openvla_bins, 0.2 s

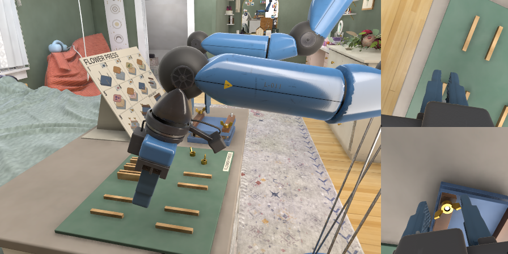R 31 -60 966, 2 93 36, 99 -7 11, 46. L -81 118 478, -33 88 36, 5 -36 93, 11. Base. Camera 362, -2 -93 -36

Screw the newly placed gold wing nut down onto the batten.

128 127 128 126 49 98 124 128 128 128 128 128 128 31 128 128 128
